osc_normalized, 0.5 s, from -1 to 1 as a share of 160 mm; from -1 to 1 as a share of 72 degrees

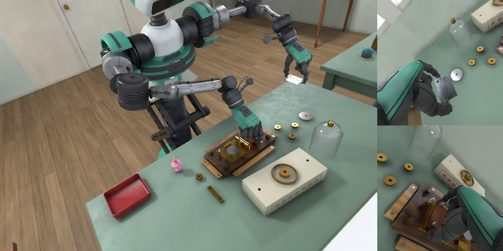R 519 51 43, 0 -1 -100, 100 2 0, 45, tips 15 6 124, 15 88 125, 6 44 71, -10 40 63, -21 39 57. L 481 346 151, 0 0 -100, -100 -1 0, 45, tips 15 -6 125, 15 -88 125, 6 -45 62, -10 -42 56, -22 -42 51. Base. Camera 966 -426 674, -68 35 -64, 56 81 -16

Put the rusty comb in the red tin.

[0.000, 0.003, 0.089, 0.000, 0.000, 0.000, 0.37, 0.000, 0.000, 0.000, 0.000, 0.000, 0.000, 0.000, 0.001, -0.030, 0.001, 0.003, -0.027, -0.003, 0.008, -0.023, 0.005, -0.044, -0.005, 0.000, 0.000, 0.000, 0.38, 0.000, 0.000, 0.000, 0.000, 0.000, 0.000, 0.000, 0.000, 0.000, 0.000, 0.000, 0.000, 0.000, 0.000, 0.000, 0.000, 0.000, 0.000]
